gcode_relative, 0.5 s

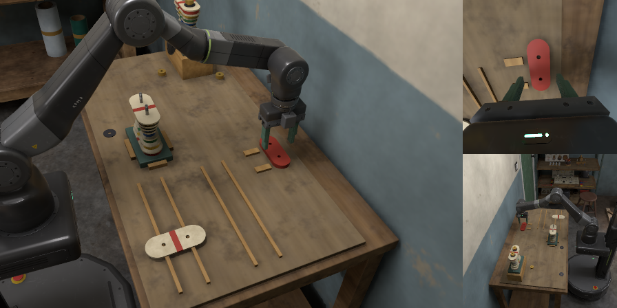R 720 -57 66, 0 0 -100, 100 2 0, 67. Camera 250 -843 823, 29 69 -67, 93 -36 4

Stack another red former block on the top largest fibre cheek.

G91 G1 X-0.5 Y0.4 Z-0.9
